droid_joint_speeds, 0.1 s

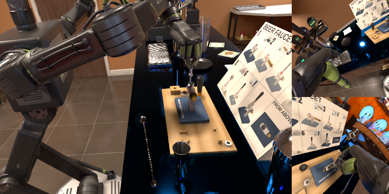R joints 111 21 -96 85 74 -115 119, 542 -155 1141, 5 -5 -100, 44 -90 6, 0, tips 14 39 124, 23 55 126, 6 49 124, -11 43 56, -22 42 51. L joints 118 67 -58 127 101 -110 61, 322 262 1250, 0 0 -100, -100 0 0, 96, tips 15 12 123, 21 -106 124, 4 -106 125, -13 -107 122, -28 -104 102. Torso joints 440. Base. Camera 329 -750 1406, 8 85 -53, 99 -14 -8

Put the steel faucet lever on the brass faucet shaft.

[-0.06, 0.08, 0.01, 0.09, -0.05, 0.03, 0.27, 1.00, 0.000, 0.000, 0.000, 0.000, 0.000, 0.000, 0.000, 0.000, 0.000, 0.000, 0.000, 0.000, 0.000, 0.000, 0.000, 0.00, -0.01, 0.00, 0.00, 0.00, 0.00, 0.01, 0.00, 0.000, 0.000, 0.000, 0.000, 0.000, 0.000, 0.000, 0.000, 0.000, 0.000, 0.000, 0.000, 0.000, 0.000, 0.000, 0.000, 0.000, 0.000, 0.00]
